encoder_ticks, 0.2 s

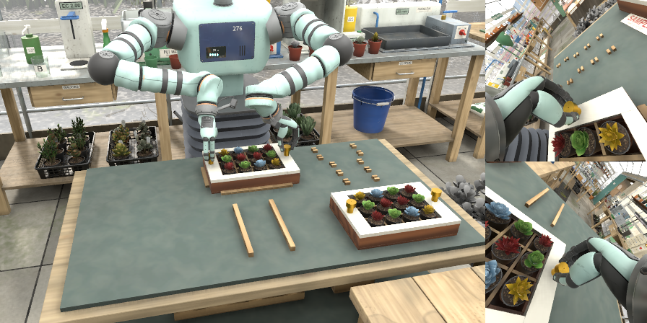R joints 77 49 -86 125 73 -110 148, 431 -116 89, 0 1 -100, 97 -25 0, 18, tips 13 23 104, 18 53 106, 4 53 105. L joints 88 31 -90 89 145 -140 -119, 431 117 89, 0 0 -100, 36 -93 0, 19, tips 12 -22 104, 18 -53 105, 3 -53 105. Torso joints 271. Base. Camera 1549 -258 699, -85 18 -49, 21 98 0
2922,2607,1073,3470,2883,798,3729,18,13,23,104,18,53,106,4,53,105,3048,2399,1028,3062,3696,460,695,19,12,-22,104,18,-53,105,3,-53,105,271,0,0,2048

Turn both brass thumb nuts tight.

2922,2607,1073,3471,2884,797,3730,20,13,21,105,18,55,106,4,55,105,3049,2400,1027,3066,3697,461,698,21,13,-20,104,18,-54,105,3,-54,105,271,0,0,2048
